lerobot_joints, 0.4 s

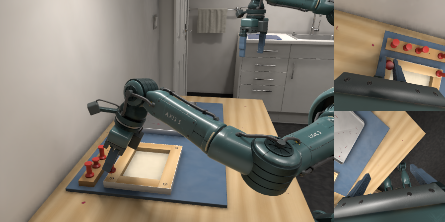R joints 141 -3 -126 52 -30 99 -137, 476 -2 265, 0 0 -100, 0 -100 0, 110. L joints 11 90 5 81 75 -84 29, 419 661 73, 32 26 -91, 64 -77 0, 18. Torso joints 253. Base. Camera -145 966 457, 70 -61 -36, -66 -75 0
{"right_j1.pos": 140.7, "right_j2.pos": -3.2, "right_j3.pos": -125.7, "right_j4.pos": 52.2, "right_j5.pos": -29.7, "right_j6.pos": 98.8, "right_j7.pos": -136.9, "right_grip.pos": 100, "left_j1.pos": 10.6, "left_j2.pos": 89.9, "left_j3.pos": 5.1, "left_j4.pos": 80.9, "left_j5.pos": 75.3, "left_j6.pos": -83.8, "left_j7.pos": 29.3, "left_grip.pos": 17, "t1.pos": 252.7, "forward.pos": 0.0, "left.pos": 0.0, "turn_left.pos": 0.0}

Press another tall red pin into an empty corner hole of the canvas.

{"right_j1.pos": 140.7, "right_j2.pos": -3.2, "right_j3.pos": -125.7, "right_j4.pos": 52.1, "right_j5.pos": -29.7, "right_j6.pos": 98.8, "right_j7.pos": -136.9, "right_grip.pos": 100, "left_j1.pos": 10.0, "left_j2.pos": 88.9, "left_j3.pos": 5.2, "left_j4.pos": 80.9, "left_j5.pos": 74.4, "left_j6.pos": -83.1, "left_j7.pos": 29.5, "left_grip.pos": 0, "t1.pos": 252.7, "forward.pos": -0.2, "left.pos": -0.1, "turn_left.pos": 0.0}
